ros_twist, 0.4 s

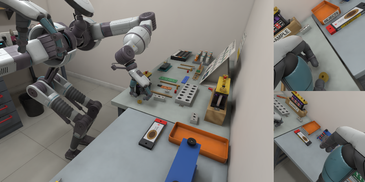R 341 -542 1161, 1 0 -100, 100 1 1, 119, tips 21 -14 152, 30 130 154, 6 130 155. L 614 -230 830, 1 0 -100, -94 33 -1, 21, tips 24 -29 133, 25 -87 135, 9 -55 93. Base. Camera 733 -971 1296, -16 86 -49, 98 20 2

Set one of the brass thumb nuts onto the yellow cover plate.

right_twist: {linear: {x: 0.000, y: 0.000, z: 0.000}, angular: {x: 0.00, y: 0.00, z: 0.00}}
right_gripper: {position: 0.119}
right_thumb: {thumb_x: 0.000, thumb_y: 0.000, thumb_z: 0.000}
right_index: {index_x: 0.000, index_y: 0.000, index_z: 0.000}
right_middle: {middle_x: 0.000, middle_y: 0.000, middle_z: 0.000}
left_twist: {linear: {x: -0.001, y: 0.001, z: -0.014}, angular: {x: 0.00, y: 0.00, z: 0.00}}
left_gripper: {position: 0.020}
left_thumb: {thumb_x: 0.000, thumb_y: 0.000, thumb_z: 0.000}
left_index: {index_x: 0.000, index_y: 0.000, index_z: 0.000}
left_middle: {middle_x: 0.000, middle_y: 0.000, middle_z: 0.000}
cmd_vel: {linear: {x: 0.000, y: 0.000}, angular: {z: 0.000}}
